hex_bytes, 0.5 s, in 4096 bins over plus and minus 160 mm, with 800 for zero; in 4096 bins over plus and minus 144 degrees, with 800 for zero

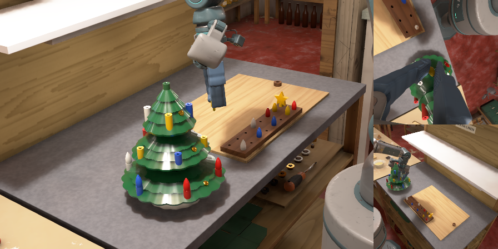R 43 496 1102, 7 97 -23, 21 -24 -95, 13. Camera 690, -3 45 89, 100 6 0

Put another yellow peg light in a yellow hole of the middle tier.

5D6AE78867FF7D18AFE4F
